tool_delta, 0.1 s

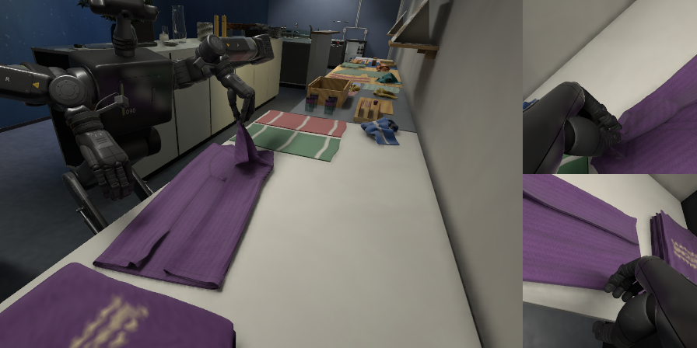R -319 367 594, -5 100 5, 80 7 -59, 41, tips 15 18 124, 21 75 125, 4 75 125, -12 76 121, -27 77 109. L -50 281 895, 3 100 -1, -94 3 35, 0, tips 14 -41 125, 22 -52 126, 3 -51 125, -13 -47 122, -27 -49 109. Base. Camera 1249, 3 47 88, 100 -5 0

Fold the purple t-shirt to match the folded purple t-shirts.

R500500500t500500500i500500500m500500500r499500501l500500500 L497479481499499500500t505463480i497523489m502510494r500500500l500500500 B500500500
